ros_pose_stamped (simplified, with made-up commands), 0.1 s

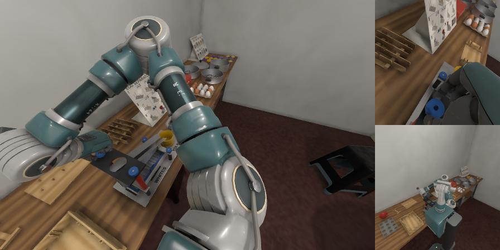R 469 -164 247, 23 1 -97, 13 -99 2, 13, tips 16 27 124, 15 66 125, 6 44 65, -10 42 57, -22 41 52. Base. Head -65 45. Camera 87 -76 626, 30 -64 -71, -91 -42 0
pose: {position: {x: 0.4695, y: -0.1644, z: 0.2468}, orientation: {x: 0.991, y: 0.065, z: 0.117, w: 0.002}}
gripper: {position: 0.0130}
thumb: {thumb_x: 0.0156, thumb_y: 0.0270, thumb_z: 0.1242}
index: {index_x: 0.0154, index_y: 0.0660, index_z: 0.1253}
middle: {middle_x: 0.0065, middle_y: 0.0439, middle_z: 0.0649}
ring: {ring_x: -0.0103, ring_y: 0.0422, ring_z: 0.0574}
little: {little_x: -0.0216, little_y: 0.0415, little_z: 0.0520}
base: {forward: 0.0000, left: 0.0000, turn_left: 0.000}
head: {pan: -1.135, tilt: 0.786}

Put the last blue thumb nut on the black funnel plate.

pose: {position: {x: 0.4694, y: -0.1648, z: 0.2474}, orientation: {x: 0.991, y: 0.064, z: 0.116, w: 0.002}}
gripper: {position: 0.0000}
thumb: {thumb_x: 0.0163, thumb_y: 0.0370, thumb_z: 0.1224}
index: {index_x: 0.0164, index_y: 0.0576, index_z: 0.1234}
middle: {middle_x: 0.0065, middle_y: 0.0452, middle_z: 0.0627}
ring: {ring_x: -0.0103, ring_y: 0.0432, ring_z: 0.0564}
little: {little_x: -0.0216, little_y: 0.0415, little_z: 0.0510}
base: {forward: 0.0000, left: -0.0001, turn_left: 0.000}
